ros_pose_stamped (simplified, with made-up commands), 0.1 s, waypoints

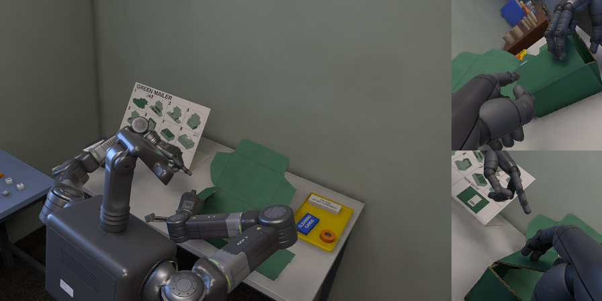R 452 104 90, 53 28 -80, 71 37 60, 64, tips 15 7 125, 24 85 125, 6 86 125, -10 40 66, -22 39 59. L 544 263 117, 8 -33 -94, -20 92 -34, 0, tips 32 -83 90, 25 -130 110, 5 -38 104, -10 -36 102, -25 -36 99. Base. Camera -412 -587 1016, 72 47 -52, 60 -80 10
right_pose: {position: {x: 0.4521, y: 0.1035, z: 0.0904}, orientation: {x: 0.493, y: 0.811, z: 0.270, w: 0.161}}
right_gripper: {position: 0.0637}
right_thumb: {thumb_x: 0.0151, thumb_y: 0.0072, thumb_z: 0.1245}
right_index: {index_x: 0.0239, index_y: 0.0855, index_z: 0.1252}
right_middle: {middle_x: 0.0064, middle_y: 0.0863, middle_z: 0.1253}
right_ring: {ring_x: -0.0103, ring_y: 0.0399, ring_z: 0.0661}
right_little: {little_x: -0.0216, little_y: 0.0388, little_z: 0.0595}
left_pose: {position: {x: 0.5441, y: 0.2634, z: 0.1172}, orientation: {x: -0.107, y: 0.979, z: -0.170, w: 0.020}}
left_gripper: {position: 0.0000}
left_thumb: {thumb_x: 0.0321, thumb_y: -0.0828, thumb_z: 0.0895}
left_index: {index_x: 0.0253, index_y: -0.1304, index_z: 0.1104}
left_middle: {middle_x: 0.0050, middle_y: -0.0377, middle_z: 0.1038}
left_ring: {ring_x: -0.0099, ring_y: -0.0364, ring_z: 0.1017}
left_little: {little_x: -0.0253, little_y: -0.0363, little_z: 0.0988}
base: {forward: 0.0000, left: 0.0000, turn_left: 0.000}

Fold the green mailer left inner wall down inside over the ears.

right_pose: {position: {x: 0.4516, y: 0.1037, z: 0.0890}, orientation: {x: 0.494, y: 0.811, z: 0.269, w: 0.160}}
right_gripper: {position: 0.0616}
right_thumb: {thumb_x: 0.0145, thumb_y: 0.0073, thumb_z: 0.1245}
right_index: {index_x: 0.0245, index_y: 0.0848, index_z: 0.1252}
right_middle: {middle_x: 0.0055, middle_y: 0.0822, middle_z: 0.1253}
right_ring: {ring_x: -0.0104, ring_y: 0.0398, ring_z: 0.0657}
right_little: {little_x: -0.0214, little_y: 0.0388, little_z: 0.0595}
left_pose: {position: {x: 0.5615, y: 0.2733, z: 0.0904}, orientation: {x: -0.107, y: 0.979, z: -0.170, w: 0.020}}
left_thumb: {thumb_x: 0.0355, thumb_y: -0.0828, thumb_z: 0.0871}
left_index: {index_x: 0.0257, index_y: -0.1343, index_z: 0.1066}
left_middle: {middle_x: 0.0050, middle_y: -0.0307, middle_z: 0.0948}
left_ring: {ring_x: -0.0089, ring_y: -0.0294, ring_z: 0.0933}
left_little: {little_x: -0.0164, little_y: -0.0312, little_z: 0.0925}
base: {forward: 0.0000, left: -0.0002, turn_left: -0.001}
